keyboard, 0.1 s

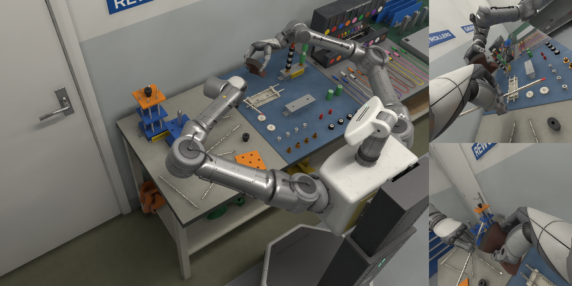R 172 1086 1284, -37 59 -71, -89 0 46, 36, tips 13 20 135, 25 73 136, 7 71 136, -11 78 132. L 115 1149 1163, 13 96 25, -57 27 -77, 0, tips 18 -43 122, 20 -59 122, 7 -49 68, -11 -47 60. Base. Camera 1362, 1 78 63, 100 -1 0

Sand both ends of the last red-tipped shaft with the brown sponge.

R> d1 f1 l1 x15 L> a2 q5 l1
